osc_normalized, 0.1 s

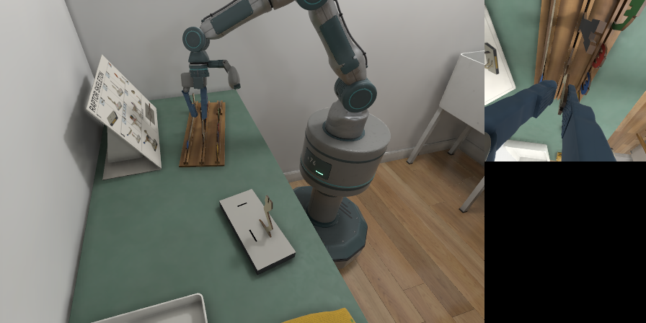R 562 -240 126, 17 27 -95, -84 54 0, 15. Camera 923 532 649, -43 -61 -66, -82 57 0

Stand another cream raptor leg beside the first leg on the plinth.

[0.003, -0.005, -0.010, 0.000, 0.000, 0.000, 0.67]
